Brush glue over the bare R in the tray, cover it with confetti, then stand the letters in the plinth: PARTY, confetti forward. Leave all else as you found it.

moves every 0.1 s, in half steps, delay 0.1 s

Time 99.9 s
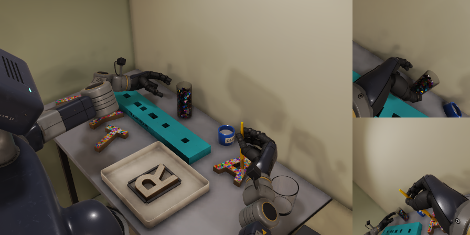C536 R543662451458499591589477540004t516536625i521555626m504554625r488551622l472550609e522679320 L483701573589538475474500404084t515502624i524404626m506404625r490460566l479461559e440658489

R529496497494534507500
R530496499494536507500
R530498499494536507500
R530500499492534508500
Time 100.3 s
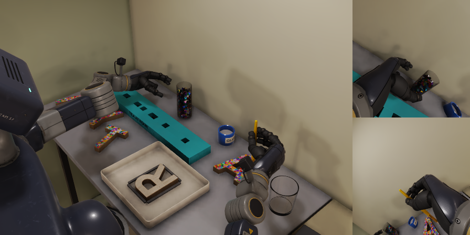C536 R551662451484502599597483516004t516536625i521555626m504554625r488551622l472550609e518692325 L483701573589538475474500404084t515502624i524404626m506404625r490460566l479461559e440658489

R530500500492534508500
R532498500494534507500
R532500498494536507500e502526553
R530500499493536505500
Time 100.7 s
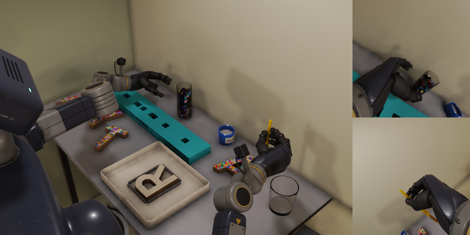C536 R560662451510508599599489491004t516536625i521555626m504554625r488551622l472550609e518700336 L483701573589538475474500404084t515502624i524404626m506404625r490460566l479461559e440658489

R530500500493534505500
R531502502494534507500
R531502502494536507500e519490557
R531502502494536507500
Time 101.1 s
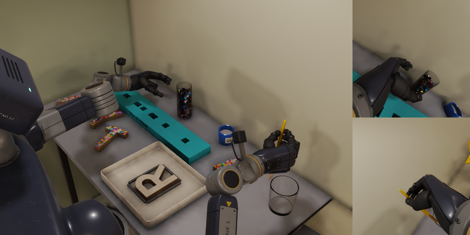C536 R568663451535514593594493466004t516536625i521555626m504554625r488551622l472550609e520700348 L483701573589538476474500404084t515502624i524404626m506404625r490460566l479461559e440658489

R531502502494534507500
R531504502492534506500
R531504502492536506500
R531502502494534507500e517470558
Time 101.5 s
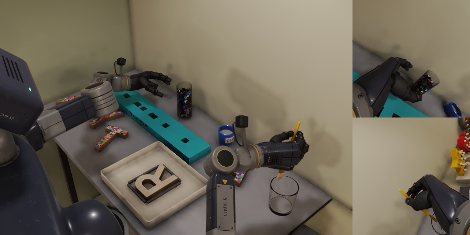C536 R576665452557521579582494442004t516536625i521555626m504554625r488551622l472550609e524696360 L483702573589538476474500404084t515502624i524404626m506404625r490460566l479461559e440658489

R525500503495528504500
R518500501497522503500
R508500499498512501500
hold
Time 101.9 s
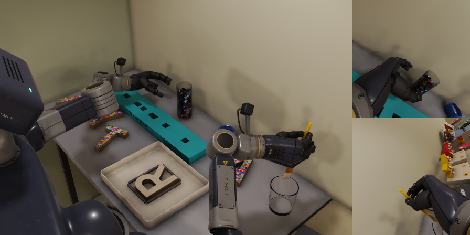C536 R581665452569524568571494430004t516536625i521555626m504554625r488551622l472550609e526692368 L483702573589538475474500404084t515502624i524404626m506404625r490460566l479461559e440658489

hold
R502512499499500503500
R504528500497500508500
R507546501496500510500
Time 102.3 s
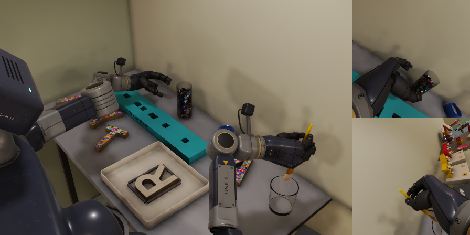C536 R582668452569527568571495430004t516536625i521555626m504554625r488551622l472550609e525693368 L483701573589538475474500404084t515502624i524404626m506404625r490460566l479461559e440658489

R510560502495500513500e492512497
R510566502494500516500e495510498
R512562502494500516500e494512500
R507550501495500513500e494510502
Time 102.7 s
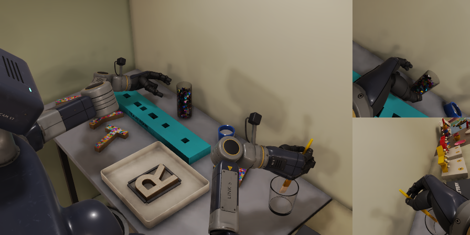C536 R584683453565537566571500430004t516536625i521555626m504554625r488551622l472550609e523696368 L483702573589538475474500404084t515502624i524404626m506404625r490460566l479461559e440658489

R504536500495500509500
R503528501497500508500
R503526501497500508500
R503522501497500508500
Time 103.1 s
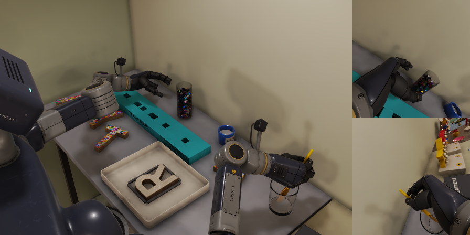C536 R585691453562544565571502430004t516536625i521555626m504554625r488551622l472550609e522697368 L483701573589538475474500404084t515502624i524404626m506404625r490460566l479461559e440658489

R504518498497500508500
R501510497
R499502498
hold
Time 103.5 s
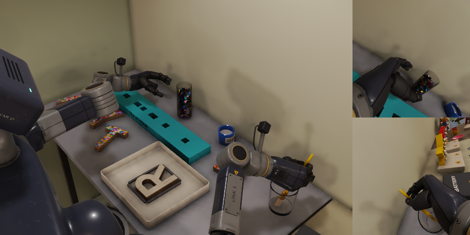C536 R586693453561547564571504430004t516536625i521555626m504554625r488551622l472550609e522698369 L483701573589538475474500404084t515502624i524404626m506404625r490460566l479461559e440658489

hold
Rt500509497i499495498m500498499r500499500
Rt500501500i500499500m500499500r500499500
Rt500498500i500501500m500502500r500502500l500502500
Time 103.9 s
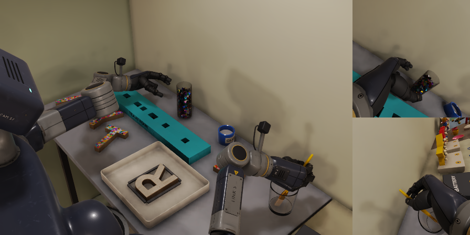C536 R586693453561547564571504430005t516535625i521556626m504554625r488551622l472550609e522698369 L483702573589538475474500404084t515502624i524404626m506404625r490460566l479461559e440658489

Rt500497500i500503500m500503500r500503500l500503500
Rt500497500i500504500m500504500r500505500l500505500
Rt500493499i500511500m500508500r500508499l500511500
Rt499490499i500513499m500513500r500512500l499516501
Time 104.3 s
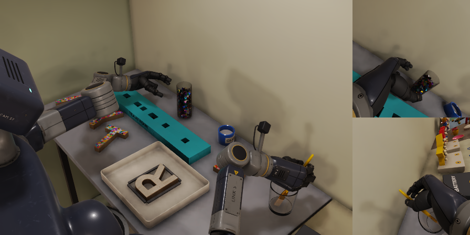C536 R586693453561547564571504430013t516531625i521560626m504558625r488556622l472556609e522698369 L483702573589538475474500404084t515502624i524404626m506404625r490460566l479461559e440658489

Rr500510500
Rt499495500r500511500l500510500
Rt500499500m500503500r500507500l501506500
hold
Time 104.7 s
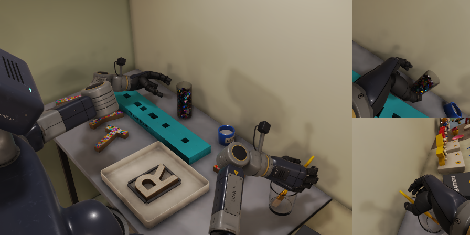C536 R586693453561547564571504430032t515523624i521571625m504569625r488569621l472570609e522698369 L483702573589538475474500404084t515502624i524404626m506404625r490460566l479461559e440658489

hold
R496496495l500501500
R489492489
R480486478 L500500496
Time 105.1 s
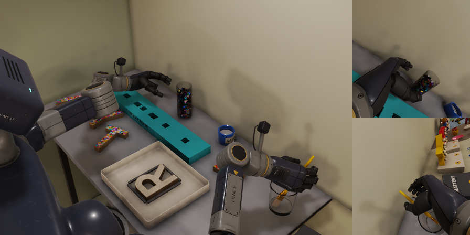C536 R585693453561547564571504430032t515523624i521571625m504570625r488571622l472573609e522698368 L483702573589538475474500404084t515502624i524404626m506404625r490460566l479461559e440658489

R472478468e500502478 L500498496502502499500
R465472463e501502476 L499498498
R464472461e500506478
R469478467e498506484
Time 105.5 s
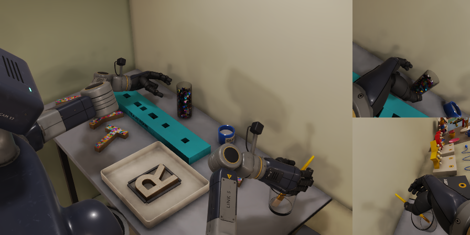C536 R578687445561547564571504430032t515523624i521571625m504570625r488571622l472573609e522699363 L483702573589537475473501404084t515502624i524404626m506404625r490460566l479461559e440659489

R477484477
R488490486
hold
R497498499
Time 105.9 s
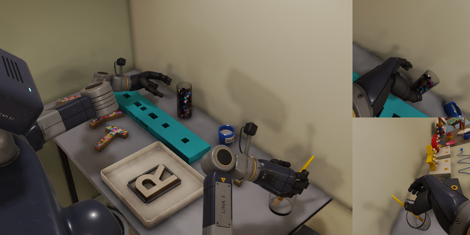C536 R575685442561547564571504430032t515523624i521571625m504570625r488571622l472573609e521700361 L483702573589538475473501404084t515502624i524404626m506404625r490460566l479461559e440659489

hold
hold
R499498498
hold
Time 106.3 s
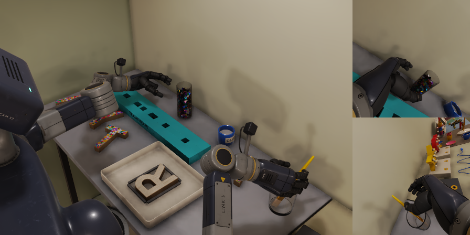C536 R575685442561547564571504430032t515523624i521571625m504570625r488571622l472573609e521700362 L483702573589538475473501404084t515502624i524404626m506404625r490460566l479461559e440659489

L498496496
hold
hold
hold
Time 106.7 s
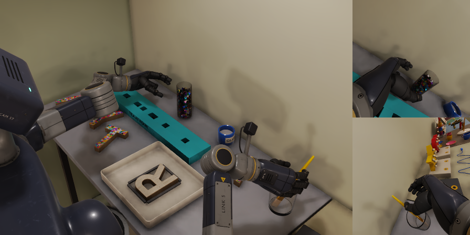C536 R575685442561547564571504430032t515523624i521571625m504570625r488571622l472573609e521700362 L483701573589538475473501404084t515502624i524404626m506404625r490460566l479461559e440658489

L508504494
L520512492
L536520487
L547526483498498501500
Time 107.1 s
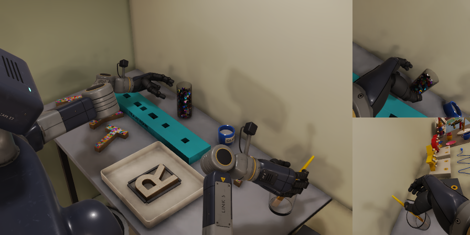C536 R575685442561547564571504430032t515523624i521571625m504570625r488571622l472573609e521700362 L488704571589537475473501404084t515502624i524404626m506404625r490460566l479461559e442660488

L551530481
L548528485
L538520487
L528514489e502506499
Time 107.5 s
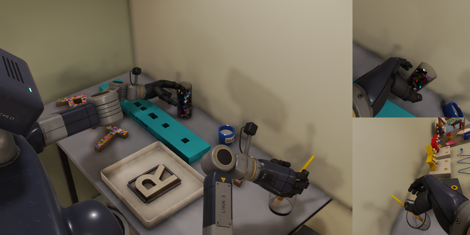C536 R575685442561547564571504430032t515523624i521571625m504570625r488571622l472573609e521700362 L498710568589538475473500404084t515502624i524404626m506404625r490460566l479461559e444664484

L523508493
L517504495
L508504494
hold
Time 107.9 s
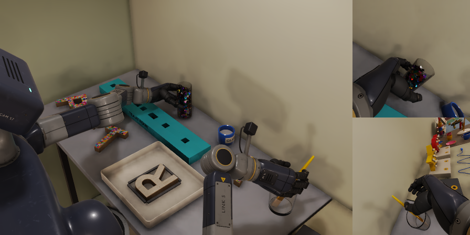C536 R575685442561547564571504430032t515523624i521571625m504570625r488571622l472573609e521700362 L503712567589538475473500404084t515502624i524404626m506404625r490460566l479461559e445664484

hold
L499498498t500495500i500503500m500504500
Lt500494500i500504500m500505500
Lt500494500m500505500
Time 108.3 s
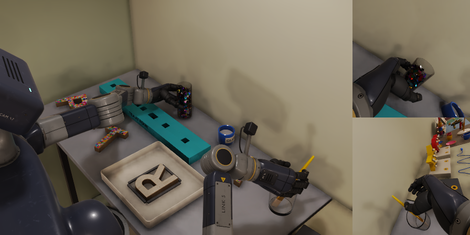C536 R575685442561547564571504430032t515523624i521571625m504570625r488571622l472573609e521700362 L503712567589538475474500404078t515499624i524406626m506406625r490460566l479461559e445664484

Lt500494500i500504500m501505500
Lt500494500i500504500m501505500
Lt499494500i500504500m500505500
Lt499495500i500504500m500505500
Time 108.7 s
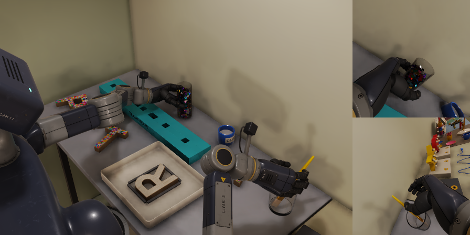C536 R575685442561547564571504430032t515523624i521571625m504570625r488571622l472573609e521700362 L503712567589538475474500404066t515492624i524411626m507412625r490460566l479461559e445664484

Lt500495500i500504500m500505500
Lt500495500i500504500m500505500
Li500504500m500505500
Lt500496500i500504500m500505500
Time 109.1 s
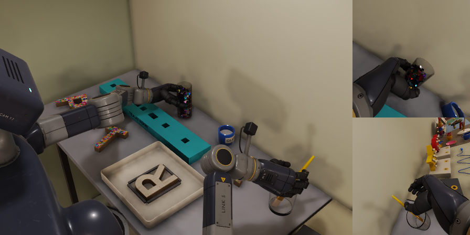C536 R575685442561547564571504430032t515523624i521571625m504570625r488571622l472573609e521700362 L503712567589538475474500404056t515487624i524415626m506418625r490460566l479461559e445664484

Lt500501500i500504500m499500500
Li500505500m500499500
Li500505500
Li500505500
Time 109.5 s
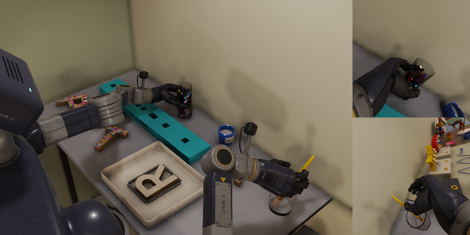C536 R575685442561547564571504430032t515523624i521571625m504570625r488571622l472573609e521700362 L503712567589538475474500404055t515489624i524420626m506417625r490460566l479461559e445664484

Lt500498500i500501500m500501500
Lt500492500i500502500m500504500r500499499l500500499
Lt501487499i500503499m500506499r500500497l500500497
Li499505499
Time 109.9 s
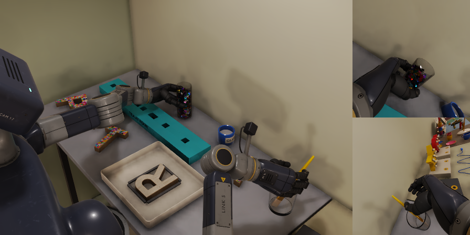C536 R575685442561547564571504430032t515523624i521571625m504570625r488571622l472573609e521700362 L503712567589538475474500404052t515487624i524421626m506419626r490460565l479460558e445664484

Lt501488499i499507499m500506499r500500497
Lm500507499r500500497l501499498
Ll501499498
Lm500506499r500500497l501499498
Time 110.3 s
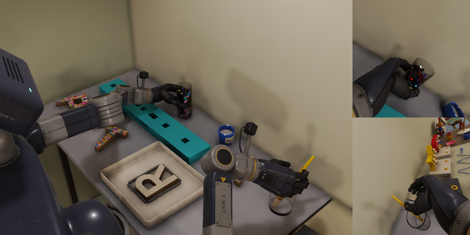C536 R575685442561547564571504430032t515523624i521571625m504570625r488571622l472573609e521700362 L503712567589538475474500404051t515487624i523422625m506420625r490460561l479460555e445664484

L497496499r500500497l500500498
L497482499
L498466496t500488499r500499497l500500498
L499448492504502500500
